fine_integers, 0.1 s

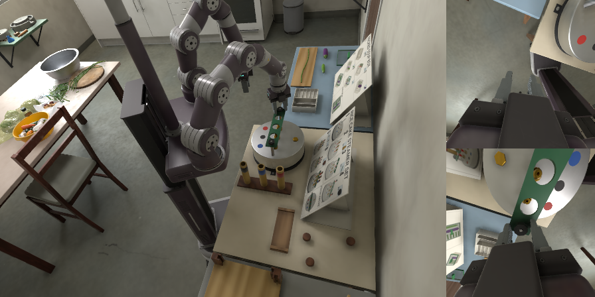R 412 124 194, 0 -1 -100, -100 -8 0, 40. L 291 306 228, 0 -1 -100, -32 -95 1, 36. Base. Camera 181 -862 1116, -6 67 -74, 97 -15 -21
41241,12399,19440,23071,-21293,88,4045,29135,30586,22763,30954,-5003,-20,3565,0,0,0

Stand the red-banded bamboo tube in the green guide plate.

41256,12429,19697,23068,-21292,89,4045,29135,30588,22762,30966,-5005,-20,3565,3,-3,0
